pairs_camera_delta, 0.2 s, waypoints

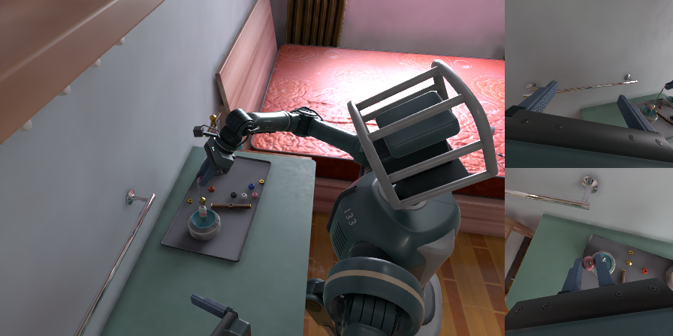R -147 31 1031, -54 73 41, -32 -63 70, 24. L -132 274 607, -86 -23 46, 51 -46 73, 110. Base. Camera 1769, 0 -74 -68

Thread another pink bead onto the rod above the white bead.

R: position x=+5 y=-16 z=+18 rotation rx=+0.0 ry=-5.9 rz=-5.4 grip=-24 | L: position x=+0 y=+0 z=+0 | base forward=+0 left=+0 turn_left=+0.0
